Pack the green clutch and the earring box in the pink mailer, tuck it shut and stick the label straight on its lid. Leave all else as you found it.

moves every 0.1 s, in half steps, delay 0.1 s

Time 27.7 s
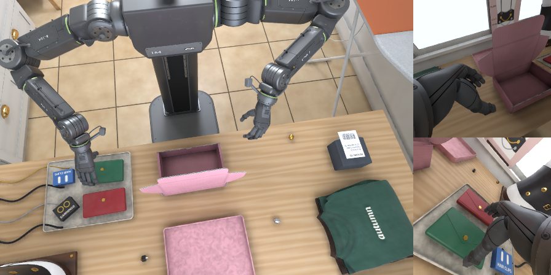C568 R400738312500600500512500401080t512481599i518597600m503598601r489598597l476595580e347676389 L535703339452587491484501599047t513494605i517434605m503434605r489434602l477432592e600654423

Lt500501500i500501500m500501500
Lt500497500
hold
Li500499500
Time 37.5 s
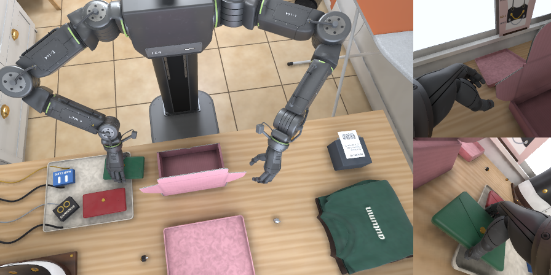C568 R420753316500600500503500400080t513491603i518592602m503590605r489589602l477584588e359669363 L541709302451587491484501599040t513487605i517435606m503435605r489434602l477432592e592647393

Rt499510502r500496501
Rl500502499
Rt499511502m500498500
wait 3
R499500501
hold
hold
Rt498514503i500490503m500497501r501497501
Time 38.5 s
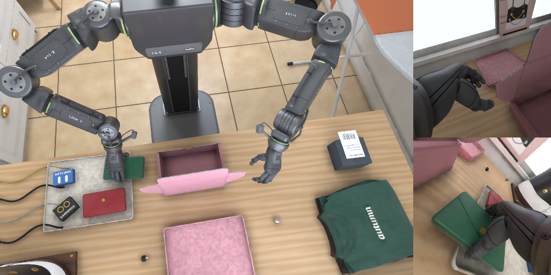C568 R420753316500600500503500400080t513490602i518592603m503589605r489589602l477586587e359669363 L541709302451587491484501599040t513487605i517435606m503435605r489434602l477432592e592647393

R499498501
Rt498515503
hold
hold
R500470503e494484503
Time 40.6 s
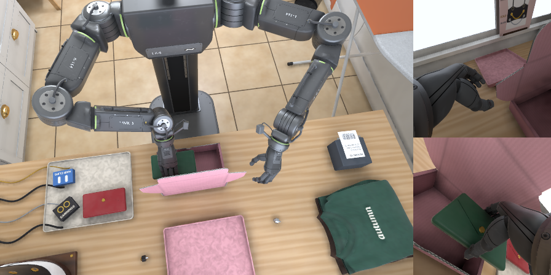C568 R474729314499600500516500401080t513491603i518592602m503591604r490590602l477586587e397656334 L542709302451587491484501599040t513487605i517435606m503435605r489434602l477432592e592647393

R581498503e594478488
R549498502t497512502
hold
hold
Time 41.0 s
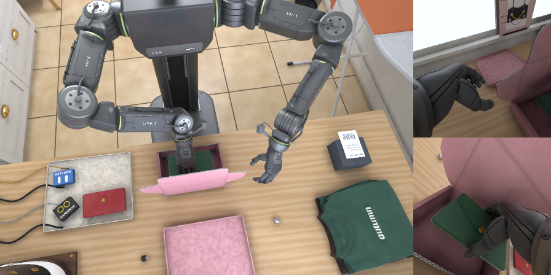C568 R488729314499600500516500401080t513491603i518592602m503591604r490590602l477586587e414652331 L542709302451587491484501599040t513487605i517435606m503435605r489434602l477432592e592647393

hold
hold
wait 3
R496496501
hold
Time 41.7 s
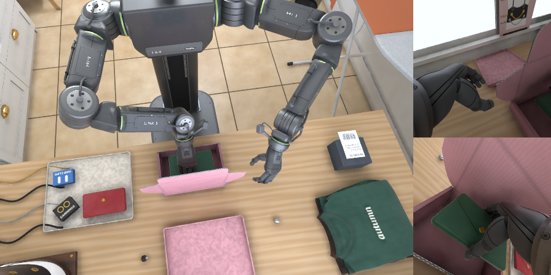C568 R488729314500600500516500401080t512491603i518592602m503590604r490590602l477586587e415652331 L542709302451587491484501599040t513487605i517435606m503435605r489434602l477432592e592647393

R496496501
hold
hold
R497522500
R497546500t499512502i499490503m500494501
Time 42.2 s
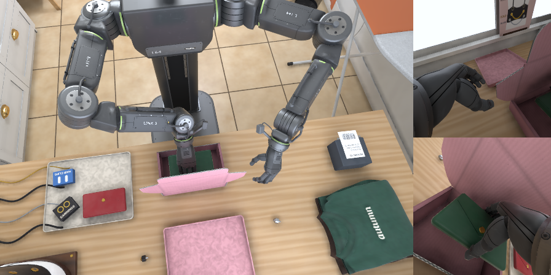C568 R488729314500600500516500401080t512490603i518592602m503590604r490590602l477586587e415652331 L542709302451587491484501599040t513487605i517435606m503435605r489434602l477432592e592647393

R499578501
R499596501e520566503
R499600501e524564505
R499592501e523556506
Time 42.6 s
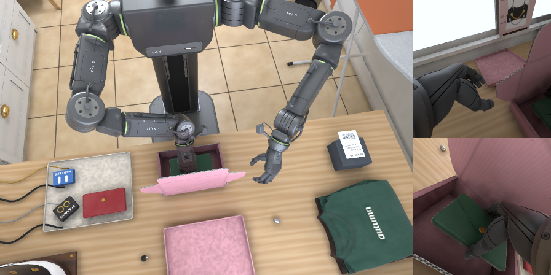C568 R488741313500600500516500401080t513491603i518592602m503590605r489590602l477586587e417660331 L542709302451587491484501599040t513487605i517435606m503435605r489434602l477432592e592647393

R499572501
R497550503
R497528503
hold
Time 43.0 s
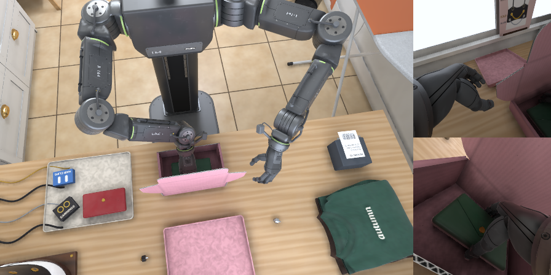C568 R488753313500600500516500401080t513491603i517592602m503590605r489590602l477586587e420668332 L542709302451587491484501599040t513487605i517435606m503435605r489434602l477432592e592647393

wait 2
Rt498511501i500489503r501494502
hold
R499502501t499505501i500495502m500497501r501497501
Rt500499500i500500501m500499500r500499500
Rt500498500i500501500m500501500r500501500l500501500
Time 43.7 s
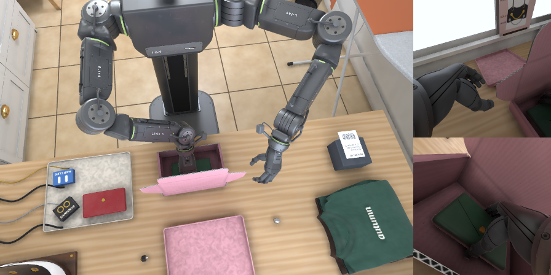C568 R488754314500600499516499401080t513492603i518592602m503591605r490591602l477586587e420669333 L542709302451587491484501599040t513487605i517435606m503435605r489434602l477432592e592647393

Rt500498500i500500499m500501499r500501499l500501499
Rt500499500i500499499m500502498r500502499l500502499
R497502503i500501499m500503498r500503498l500504498
Rt500494497i500506495m500507496r500506497l499509494
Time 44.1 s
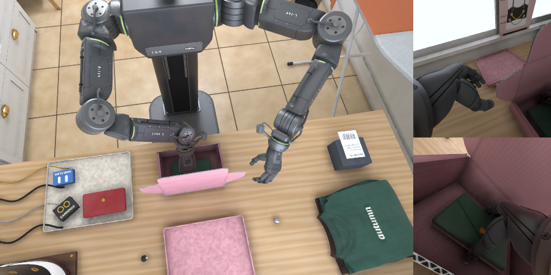C568 R488754313500600499516499401080t513486602i517596601m503592604r490592601l477585587e420669333 L542709302451587491484501599040t513487605i517435606m503435605r489434602l477432592e592647393

Rt500492495i500504495m500505497
Rt500493496i500508492m500502499r500503498
Rt500500499i501504495
Ri500501499l500503498
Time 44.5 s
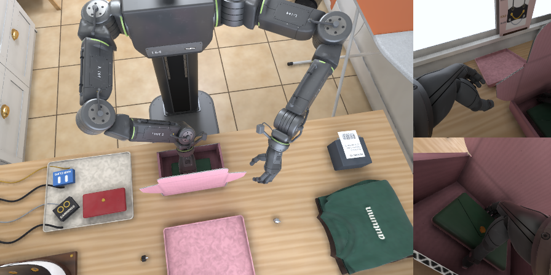C568 R488754314500600499516499401080t513479598i517600598m503598600r489597598l477592583e420669333 L542709302451587491484501599040t513487605i517435606m503435605r489434602l477432592e592647393

Rt500503501i500496503
Ri500494505
Ri500495504
hold
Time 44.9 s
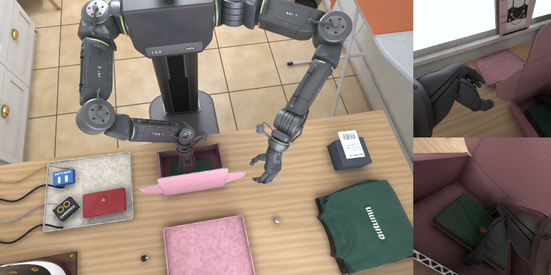C568 R488754314500600500516500401080t513482599i518600598m503597601r489597598l476595581e420669333 L542709302451587491484501599040t513487605i517435606m503435605r489434602l477432592e592647393

Rl500499500
R499488501
R499468501
R496442501
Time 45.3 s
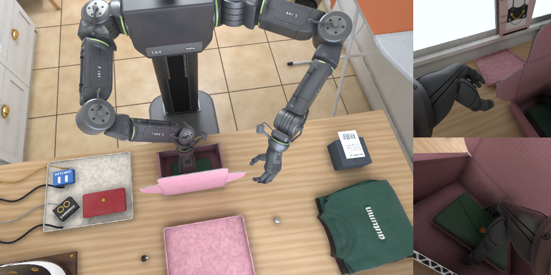C568 R488754314500600500516500401080t513482599i518597600m503597601r489597598l477594581e420669333 L542709302451587491484501599040t513487605i517435606m503435605r489434602l477432592e592647393

R491420503e479444493
R486408505e475438494
R480408508e468432495
R479418507
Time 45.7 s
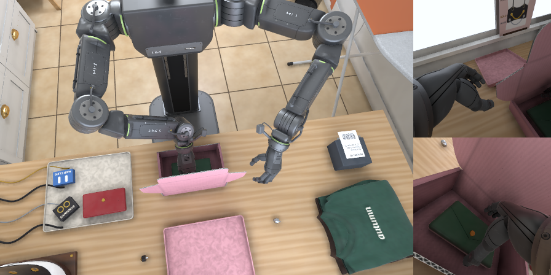C568 R487743314500600499516499401080t513482599i518597600m503597601r489597598l477594581e417662332 L542709302451587491484501599040t513487605i517435606m503435605r489434602l477432592e592647393

R481436507
R487454504
R490476504
hold
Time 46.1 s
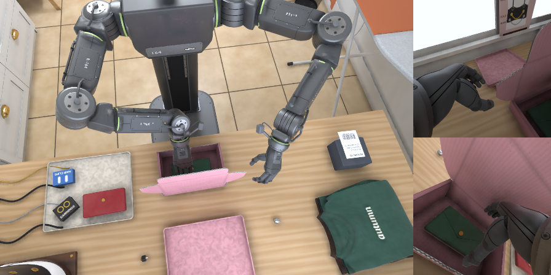C568 R484732315500600499516499401080t513482599i518597600m503597601r489597598l477594581e412654332 L542709302451587491484501599040t513487605i517435606m503435605r489434602l477432592e592647393

hold
hold
R469498497500494500500t500502501i500497502m501498502r500498501l500497503
R438498493500488500500t500508504i500491505m501492504r500492504l500492506
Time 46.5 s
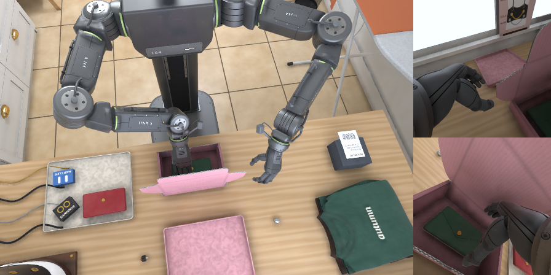C568 R484730315500600500516500401080t513482599i518596600m503597601r489597598l477594581e412653332 L542709302451587491484501599040t513487605i517435606m503435605r489434602l477432592e592647393

R398496487500480500500t500511505i500487505m500488504r500489504l500490507e391482522
R372496485500476500500i500486503m500487502r500489503l500491506e368472536
R357496482501472499500t500509503i500493502m500490501r500491501l500494504e349482554
R353496480501472499500t500507501m500495500r500494501e342500572
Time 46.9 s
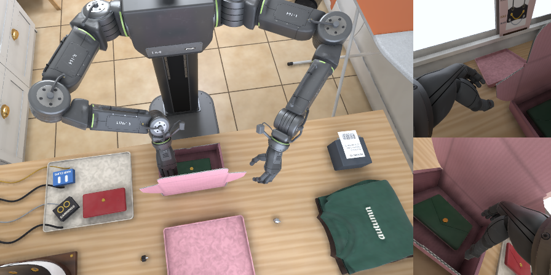C568 R468730312500600500527500404078t513492604i517582606m503584605r490586602l476584588e397651335 L542709302451587491484501599040t513487605i517435606m503435605r489434602l477432592e592647393

R353498475500472500500t500499499m500499500r500496500e347518586
R353500469500474500500t500504501i500494500m500497500e360526596
R354504463500476500500t500502500i500497500m500499500r500499500e382522597
R355506459500476500500t500509501i500499500m500498500e403518593
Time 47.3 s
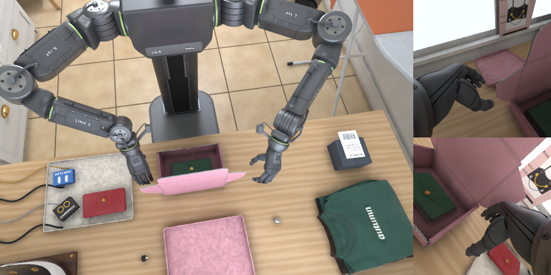C568 R444730308500600500542500409071t513496605i517579606m503580605r490581602l477581589e372652347 L541709302451587491484501599040t513487605i517435606m503435605r489434602l477432592e592647393

R358510453499478501500t500500499i500502499m500501500l500501500e425514581
R361512448499478501500t500502500i500499500m500499500l500499500e446512563
R362514444499480501500t500497499i500500499m500501500e462512550
R364516439499482501500t500499500
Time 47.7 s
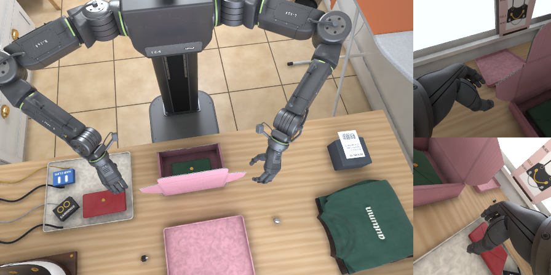C568 R421732300500600501553501415067t513500605i517579606m503580605r490581602l477580590e358654362 L541709302451587491484501599040t513487605i517435606m503435605r489434602l477432592e592647393

R365516438497482500500l500502499
R365516438497482500500
R365516438497482500500
R365514438497482500500
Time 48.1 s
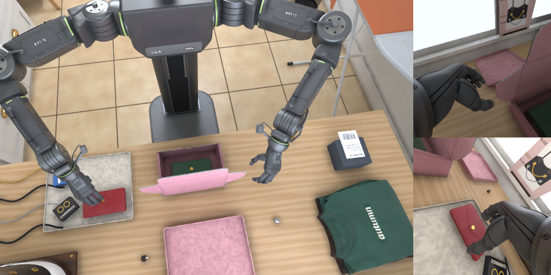C568 R399735290500600501561501421069t513499605i518580605m503580605r490581602l478579590e354656366 L541709302451587491484501599040t513487605i517435606m503435605r489434602l477432592e592647393

R370516440499482501500
R378516443499482501500
R399512453497484500500
R423508466497488500500
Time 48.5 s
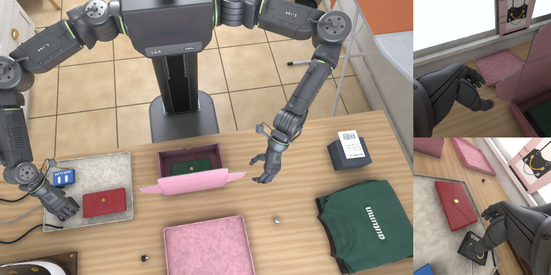C568 R377738280500600501569501427069t513499605i518580605m503580605r490581602l478579590e357663363 L541709302451587491484501599040t513487605i517435606m503435605r489434602l477432592e592647393

R454504481
hold
hold
hold
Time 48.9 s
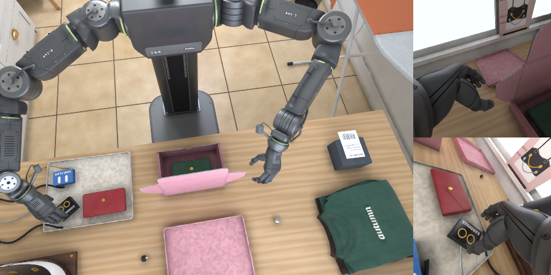C568 R370739276500600500572500430069t513499605i518580605m503580605r490581602l478579590e361667359 L541709302451587491484501599040t513487605i517435606m503435605r489434602l477432592e592647393

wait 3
R503498503
R504498504
hold
R503498503
